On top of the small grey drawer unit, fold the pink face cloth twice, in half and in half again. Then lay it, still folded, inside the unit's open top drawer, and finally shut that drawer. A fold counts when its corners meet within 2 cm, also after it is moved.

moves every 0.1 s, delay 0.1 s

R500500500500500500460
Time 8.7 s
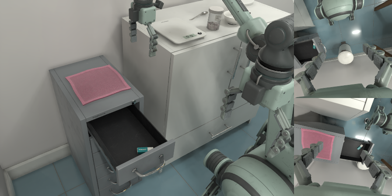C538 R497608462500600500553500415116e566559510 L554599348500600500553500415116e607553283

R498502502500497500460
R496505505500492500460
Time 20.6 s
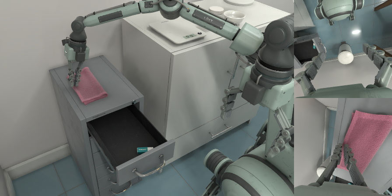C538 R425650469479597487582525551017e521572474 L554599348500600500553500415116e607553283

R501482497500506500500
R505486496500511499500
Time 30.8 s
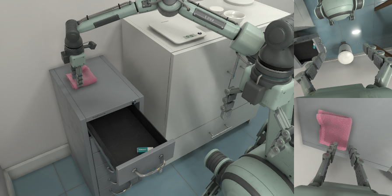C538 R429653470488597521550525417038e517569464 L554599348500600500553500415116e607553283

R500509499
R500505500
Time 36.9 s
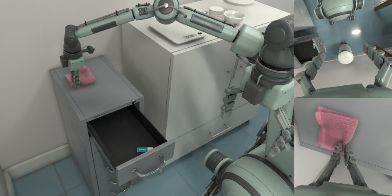C538 R426655473487597520550524417008e516572463 L554599348500600500553500415116e607553283

R502484501
R512484491501500501500e508476504
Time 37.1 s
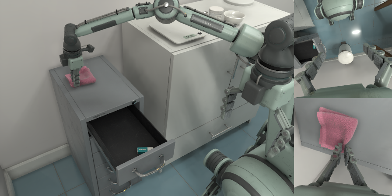C538 R426652473487597520550524417008e516572463 L554599348500600500553500415116e607553283

R522488478502500501500e514466504
R528492471502500501500e515466503
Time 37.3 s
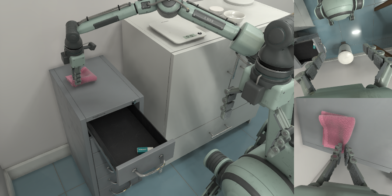C538 R430649470486597521550525417008e518567465 L554599348500600500553500415116e607553283

R530496470502500501500
R530498470502500500500
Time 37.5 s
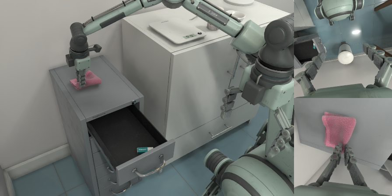C538 R436648463485596523550527418008e521559465 L554599348500600500553500415116e607553283

R530499470502500500500e510485503
R530500470502500501500e508493509
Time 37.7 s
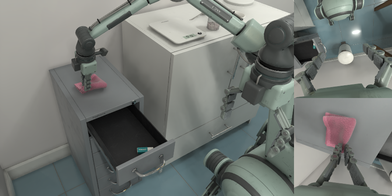C538 R444648455484596525550529418008e525552466 L554599348500600500553500415116e607553283

R529501469502500501500e506493505
R529502469e504495502
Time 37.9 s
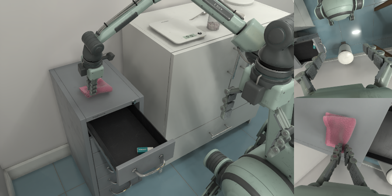C538 R449648449483595526549531419008e527551467 L554599348500600500553500415116e607553283

R529505469502499500500e501500503
R528508470503499501500e499501499
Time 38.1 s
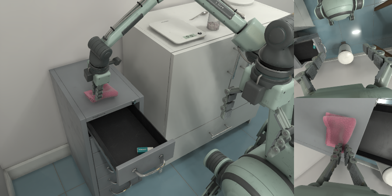C538 R457649440483595528550533420008e528550468 L554599348500600500553500415116e607553283

R527510470503500502500e496502494
R524516471503500502500e492507489
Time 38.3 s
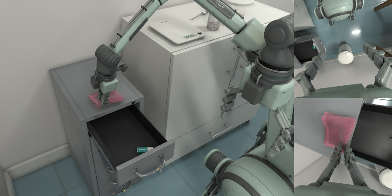C538 R462651434481593530549536421008e527550466 L554599348500600500553500415116e607553283

R520523472503500502500e488512486
R517525475502500502500e487513483
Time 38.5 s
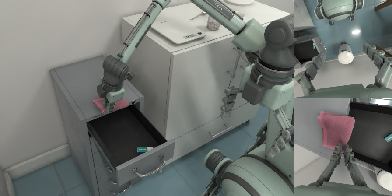C538 R467656427479592532549538422008e524553463 L554599348500600500553500415116e607553283

R515525479501500501500
R513525481499500499500
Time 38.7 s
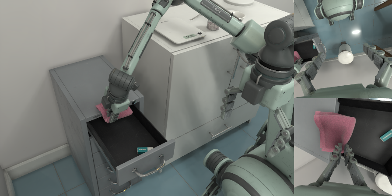C538 R470661422479592534548540422008e521555459 L554599348500600500553500415116e607553283

R511525483498500498500
R510525485496500497500
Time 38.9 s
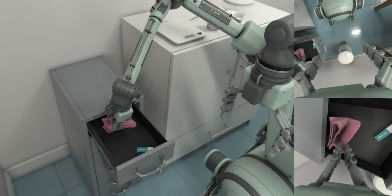C538 R472667418480593532549538421008e519557455 L554599348500600500553500415116e607553283

R509523485494500497500
R509521486492500496500
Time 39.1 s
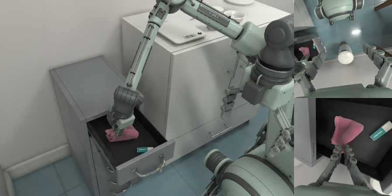C538 R474671416482594530550535420008e518559454 L554599348500600500553500415116e607553283

R509519487491500495500
R508516488491500494500
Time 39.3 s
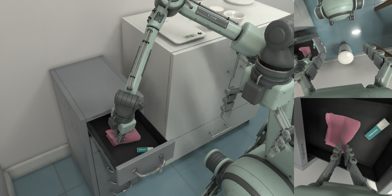C538 R476676412486596522551526418008e517563455 L554599348500600500553500415116e607553283

R507511490492500495500
R504506494495500497500
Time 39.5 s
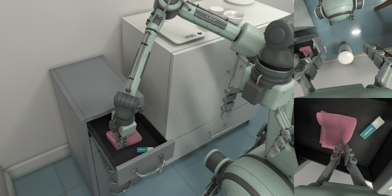C538 R478679410489598517551520417008e516565457 L554599348500600500553500415116e607553283

hold
hold
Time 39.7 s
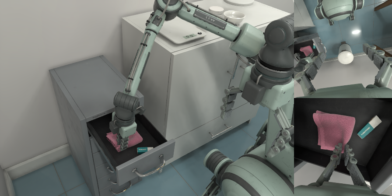C538 R478679409490598515552518416008e516565457 L554599348500600500553500415116e607553283

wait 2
R501501499499500499524
R502501498498500498500
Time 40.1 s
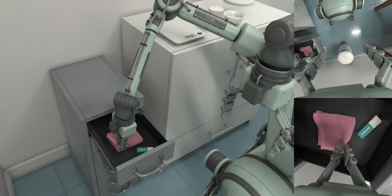C538 R478679409490598515552518416008e516566457 L554599348500600500553500415116e607553283

R503500496498500498500
R503499495497500498500
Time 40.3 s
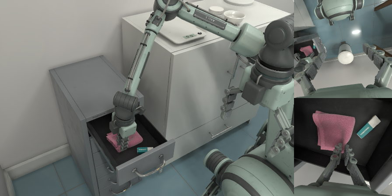C538 R478679408491599513552516416012e516566458 L554599348500600500553500415116e607553283

R502498497
R501496499
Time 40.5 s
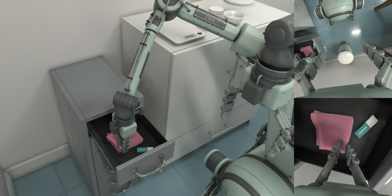C538 R479679407493599511552514416029e517566459 L554599348500600500553500415116e607553283

R501494500
R501492501
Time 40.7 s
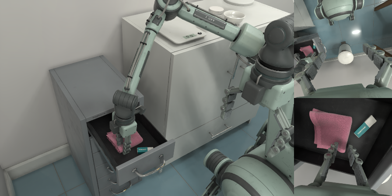C538 R479678407493599511552513416032e517566459 L554599348500600500553500415116e607553283

R500489501
R499487501
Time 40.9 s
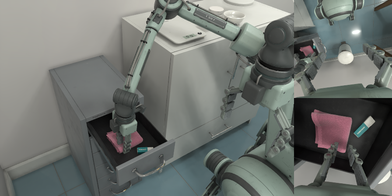C538 R479677407493599511552513416032e517565460 L554599348500600500553500415116e607553283

R500491500501500500500
R500497500
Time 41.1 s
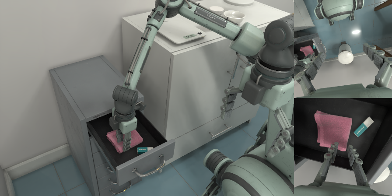C538 R479674408493599511552513416032e518564461 L554599348500600500553500415116e607553283

hold
hold
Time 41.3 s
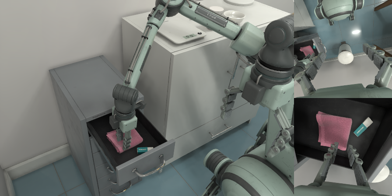C538 R479673407493599512552514416032e518563461 L554599348500600500553500415116e607553283

R498505498503500502500
R496510496506500504500
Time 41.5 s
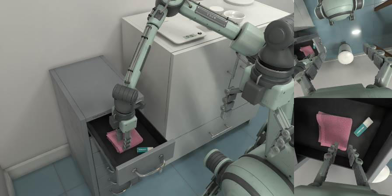C538 R479673408493599512552514416032e518563461 L554599348500600500553500415116e607553283

R496511496506500504500
R497508497504500503500
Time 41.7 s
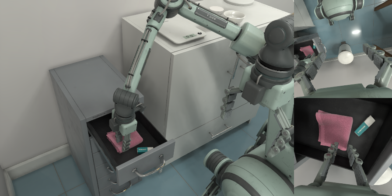C538 R478675407490598517552519417032e517563456 L554599348500600500553500415116e607553283

R497504500502500502500
R497501503
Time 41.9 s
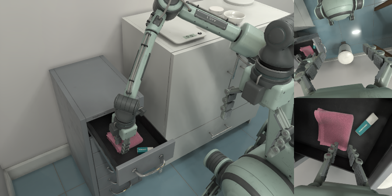C538 R478677406488597520551524418032e516564452 L554599348500600500553500415116e607553283

R498500505
R498499505
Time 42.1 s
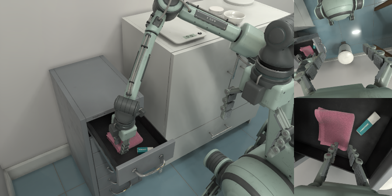C538 R477677407487597520551524418032e516564452 L554599348500600500553500415116e607553283

R499498504
R499497503
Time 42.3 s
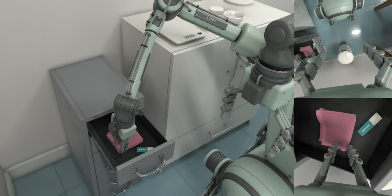C538 R477677408487597520551524417032e516564453 L554599348500600500553500415116e607553283

R499494502499500500500
R500492501498500499500
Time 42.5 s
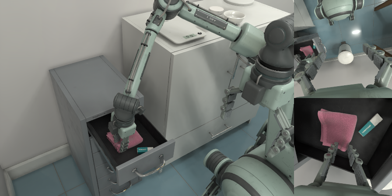C538 R477677408487597520551524417032e516563454 L554599348500600500553500415116e607553283

R501488501497500497500
R502487500496500497500
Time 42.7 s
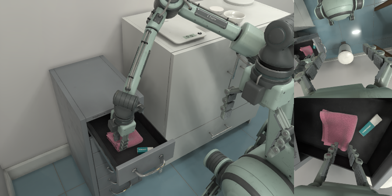C538 R477674409488598518551522417032e517563457 L554599348500600500553500415116e607553283

R501491500497500498500
hold
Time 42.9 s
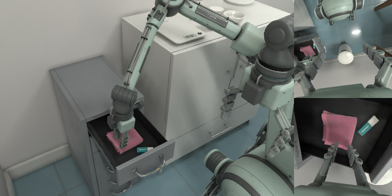C538 R477671409490598515552518416032e518562460 L554599348500600500553500415116e607553283

hold
hold
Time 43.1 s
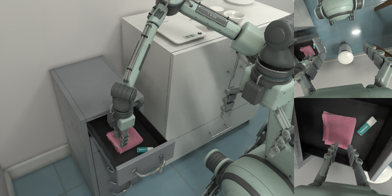C538 R477671409491598515552517416032e518562460 L554599348500600500553500415116e607553283

R505487496499500500468
R511474491
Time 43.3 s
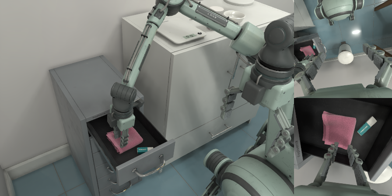C538 R477671409491598515552517416032e519561461 L554599348500600500553500415116e607553283

R521469483501500500500
R529470476502500501500
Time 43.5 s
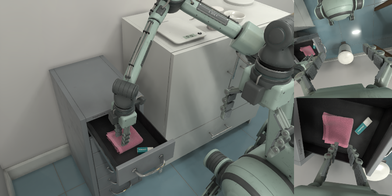C538 R480664406490599514552517416031e521557460 L554599348500600500553500415116e607553283

R535475471504500502500e504483482
R537482469505500502500e497497480
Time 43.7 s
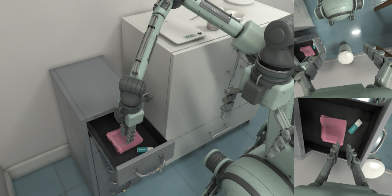C538 R487657400489598516552519417009e522553457 L554599348500600500553500415116e607553283

R537493466505500503500e492504471
R536502464505500503500e490508463
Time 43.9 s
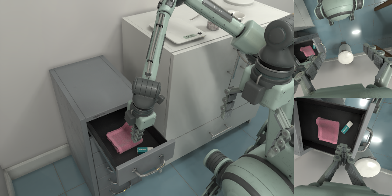C538 R495654392487597520551524417000e520554451 L554599348500600500553500415116e607553283

R530514468505500503500e490513460
R522526477503500502500e487526470
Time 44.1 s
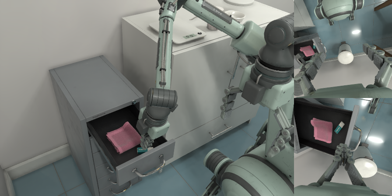C538 R503655384484596524551529419000e518556441 L554599348500600500553500415116e607553283

R510531490501500500500e487530486
R499530503e491523498
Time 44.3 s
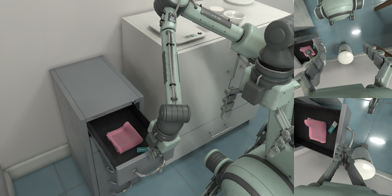C538 R507661380483595526550531419000e515563437 L554599348500600500553500415116e607553283

R491519514e496512511
R485507522500500500500e499503521
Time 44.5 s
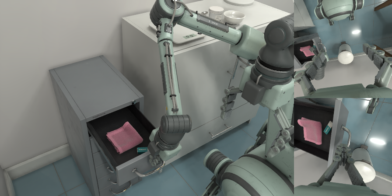C538 R506668381484595527550531419000e514566439 L554599348500600500553500415116e607553283

R479500530500500501500
R473499539502500502500
